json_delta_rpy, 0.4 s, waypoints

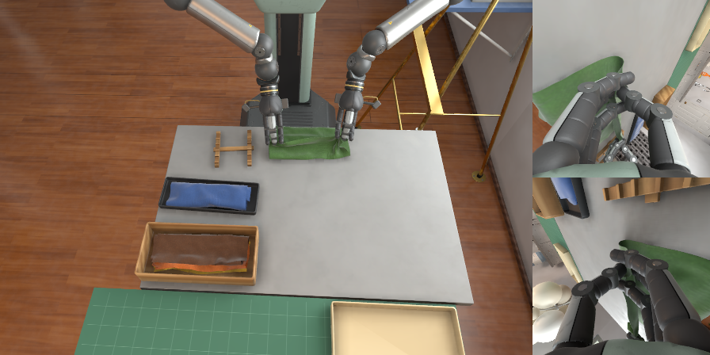R 643 -37 835, 71 12 -70, -70 0 -71, 0, tips 0 -2 143, 23 -5 143, 0 12 150, -23 -8 143. L 622 195 839, 71 -14 -69, 70 -1 72, 0, tips 0 3 143, 23 8 143, 0 -10 150, -23 7 143. Base. Camera 1456 16 1870, -54 -6 -84, -5 100 -4

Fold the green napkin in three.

{"right": {"position": {"x": -2.3, "y": -0.1, "z": -2.7}, "rotation": {"roll": -0.1, "pitch": -0.2, "yaw": 0.0}, "thumb": {"thumb_x": 0.0, "thumb_y": 11.8, "thumb_z": -7.0}, "index": {"index_x": 0.0, "index_y": -0.3, "index_z": -0.2}, "middle": {"middle_x": 0.0, "middle_y": -17.6, "middle_z": -7.3}, "ring": {"ring_x": 0.0, "ring_y": 0.6, "ring_z": 0.0}}, "left": {"position": {"x": -3.2, "y": -0.5, "z": -3.3}, "rotation": {"roll": 0.1, "pitch": -0.3, "yaw": -0.1}, "thumb": {"thumb_x": 0.0, "thumb_y": -11.1, "thumb_z": -5.6}, "index": {"index_x": 0.0, "index_y": 0.3, "index_z": -0.2}, "middle": {"middle_x": 0.0, "middle_y": 17.4, "middle_z": -7.4}, "ring": {"ring_x": 0.0, "ring_y": -0.1, "ring_z": 0.1}}, "base": {"forward": 0.0, "left": -0.1, "turn_left": 0.0}}
